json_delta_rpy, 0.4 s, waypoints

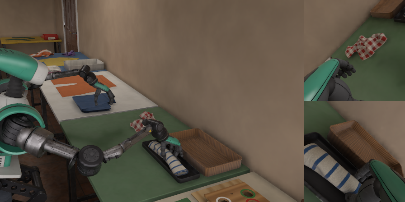R 725 -272 22, 1 1 -100, 99 14 1, 16, tips 16 22 125, 20 54 126, 4 52 125, -12 49 122, -28 90 109. L 582 263 137, -1 1 -100, -98 18 1, 72, tips 15 -3 125, 21 -90 125, 4 -90 125, -13 -91 122, -28 -92 108. Base. Camera 33 -1387 768, 44 83 -33, 89 -46 3

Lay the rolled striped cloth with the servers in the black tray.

{"right": {"position": {"x": -4.0, "y": -0.5, "z": -2.6}, "rotation": {"roll": -0.1, "pitch": 0.2, "yaw": 0.0}, "grip": 0.19, "thumb": {"thumb_x": -1.0, "thumb_y": 5.2, "thumb_z": -0.6}, "index": {"index_x": 0.5, "index_y": 9.8, "index_z": 0.0}, "middle": {"middle_x": 0.3, "middle_y": 12.4, "middle_z": 0.7}, "ring": {"ring_x": 0.0, "ring_y": 14.0, "ring_z": 0.0}, "little": {"little_x": 0.0, "little_y": -15.1, "little_z": 1.2}}, "left": {"position": {"x": 0.3, "y": -0.1, "z": -0.1}, "thumb": {"thumb_x": -0.4, "thumb_y": 0.5, "thumb_z": -0.2}, "middle": {"middle_x": 0.2, "middle_y": -0.4, "middle_z": 0.3}, "ring": {"ring_x": 0.1, "ring_y": -0.5, "ring_z": -0.3}, "little": {"little_x": 0.5, "little_y": -0.1, "little_z": -0.2}}}
